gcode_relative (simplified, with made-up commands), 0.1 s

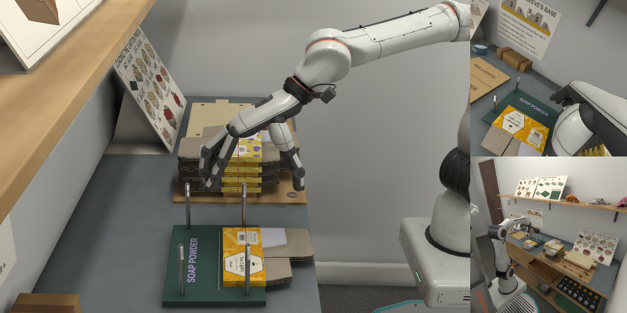R 584 222 163, 3 14 -99, 100 4 3, 136, tips 21 -24 171, 30 155 175, 5 157 173, -18 158 168, -39 150 144. Base. Camera 622 1372 759, 0 -91 -42, -100 0 1

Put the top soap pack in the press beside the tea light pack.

G91 G1 X2.4 Y-22.4 Z0.4
M100 (little) -0.3 1.3 -0.8
